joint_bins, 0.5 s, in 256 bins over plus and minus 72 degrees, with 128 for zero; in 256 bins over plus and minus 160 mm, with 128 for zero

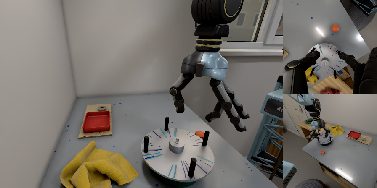R joints 67 16 51 129 -19 42 -122, 493 -171 148, 0 -1 -100, -49 87 -1, 62, tips 0 -44 176, 30 124 158, 0 42 178, -30 116 165. Torso joints 490. Camera 836 87 361, -47 -79 -38, -87 50 3

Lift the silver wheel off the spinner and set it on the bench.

110 140 121 114 120 133 148 105 128 128 128 128 129 127 128 128 128 128 133 124 128
